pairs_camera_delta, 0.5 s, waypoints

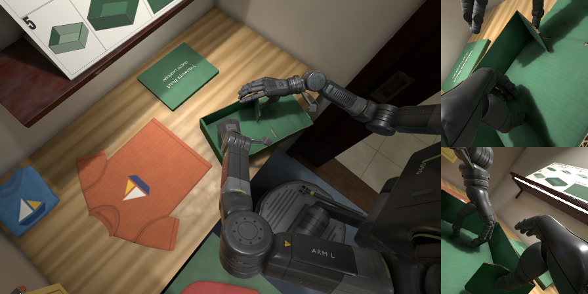R 117 -159 884, -70 36 61, -69 -12 -72, 96, tips 16 -9 123, 21 106 124, 4 106 125, -13 107 121, -28 103 103. L 40 -35 917, -6 35 93, 6 94 -35, 29, tips 14 -25 123, 21 -68 124, 4 -70 125, -13 -73 122, -28 -75 110. Base. Camera 857, 6 -35 -93

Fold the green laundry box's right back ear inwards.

R: position x=-14 y=+1 z=-1 rotation rx=-0.2 ry=+0.7 rz=+0.4 thumb thumb_x=+0 thumb_y=+1 thumb_z=+0 index index_x=+0 index_y=+0 index_z=+0 middle middle_x=+0 middle_y=+0 middle_z=+0 ring ring_x=+0 ring_y=+0 ring_z=+0 little little_x=+0 little_y=+1 little_z=-1 | L: position x=+0 y=+8 z=+12 rotation rx=-0.5 ry=+0.2 rz=-0.1 grip=+6 thumb thumb_x=+1 thumb_y=+3 thumb_z=+1 index index_x=+0 index_y=-4 index_z=+1 middle middle_x=+0 middle_y=-2 middle_z=+1 ring ring_x=+0 ring_y=+0 ring_z=+0 little little_x=+1 little_y=-1 little_z=+0
